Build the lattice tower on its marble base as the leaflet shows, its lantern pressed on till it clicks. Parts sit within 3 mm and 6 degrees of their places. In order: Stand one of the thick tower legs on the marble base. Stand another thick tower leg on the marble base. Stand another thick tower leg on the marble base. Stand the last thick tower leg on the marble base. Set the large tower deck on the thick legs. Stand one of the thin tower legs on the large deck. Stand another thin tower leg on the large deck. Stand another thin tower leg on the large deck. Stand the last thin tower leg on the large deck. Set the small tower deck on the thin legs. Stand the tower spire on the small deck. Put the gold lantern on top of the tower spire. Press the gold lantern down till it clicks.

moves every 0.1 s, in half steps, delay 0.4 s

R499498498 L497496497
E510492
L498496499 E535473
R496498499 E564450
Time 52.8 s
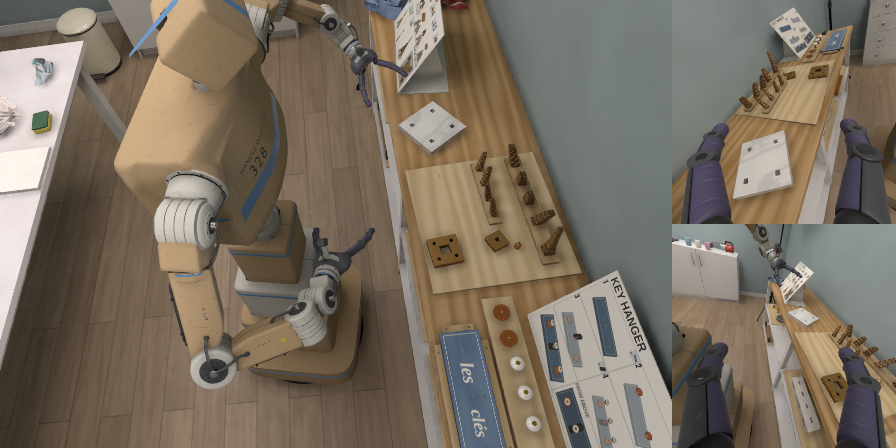C559 R477772403522533592597481484126t500426646i500574647e412745316 L511787543559538429419530449126t500575646i500426647e429720569

E582436
E576440
E551460
hold
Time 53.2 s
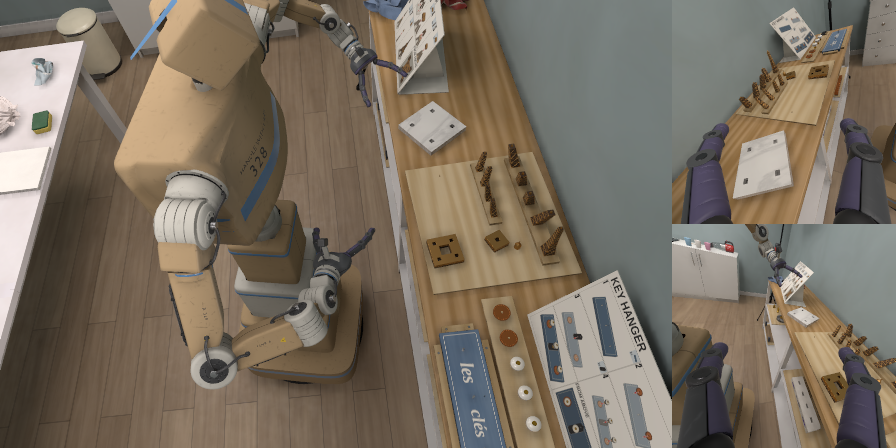C559 R477772403522533592597481484126t500426646i500574647e412745316 L511787543559538429419530449126t500575646i500426647e429720569

hold
hold
hold
hold
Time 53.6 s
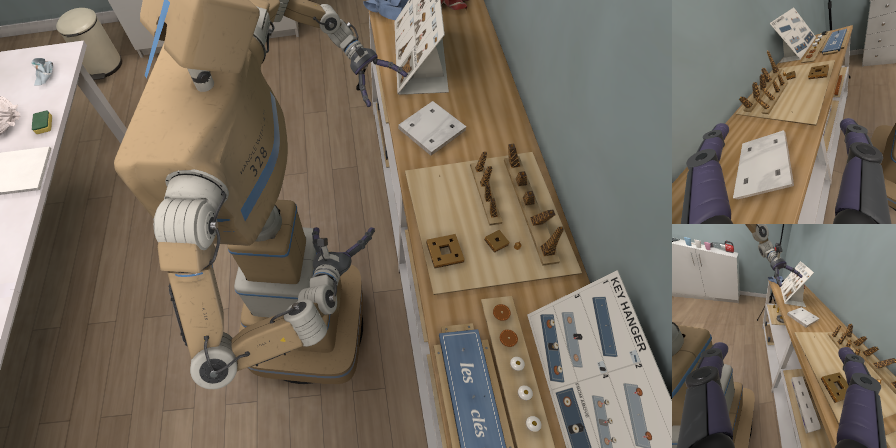C559 R477772403522533592597481484126t500426646i500574647e412745316 L511787543559538429419530449126t500575646i500426647e429720569

hold
L497498497
R497504497e501506498 L497504497e501510498
R497516497e501518498 L497514497e500524497
R498530499e501532498 L498526499e500538497
R498540499e503540500 L498538499e503548497
R497548497e502542501 L498548499e505554494
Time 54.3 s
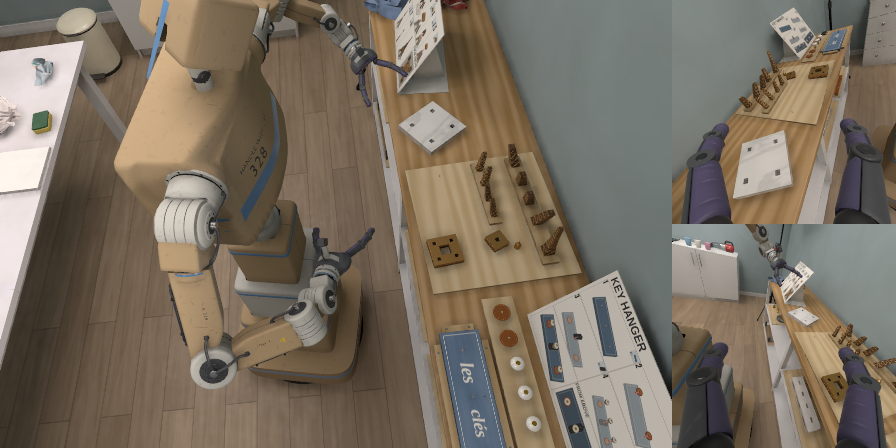C559 R477772403522533592597481484126t500426646i500574647e412745316 L511788543559538429419530449126t500575646i500426647e430721569

R497550497e500544500 L497550497e508554493
R498546499e500544500 L497544497e504550495
R498542499e501542498 L497540497e501546498
R497540497e501542498 L498538499e501544498
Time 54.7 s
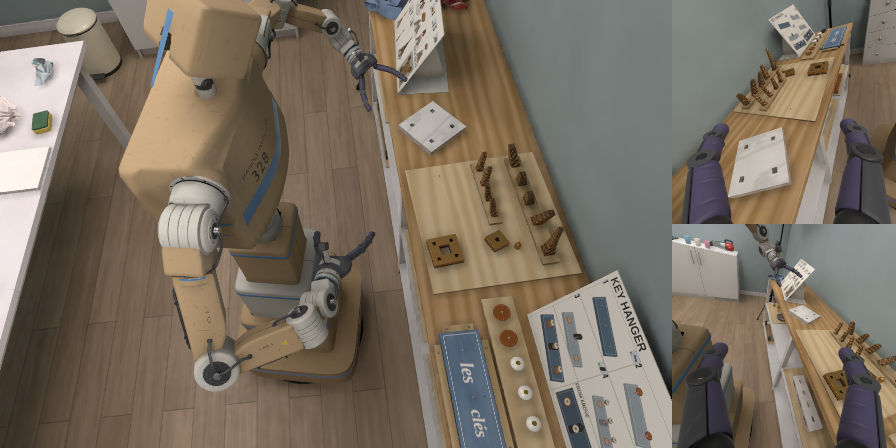C559 R477780403522533592597481484126t500426646i500574647e413753315 L511795543559538429419530449126t500575646i500426647e430730568

R497540497e500544500 L498540499e501546498
R498540499e500544500 L498540499e501546498
R498542499e503542500 L497540497e501546498
R498540499e501540498 L497538497e503546497
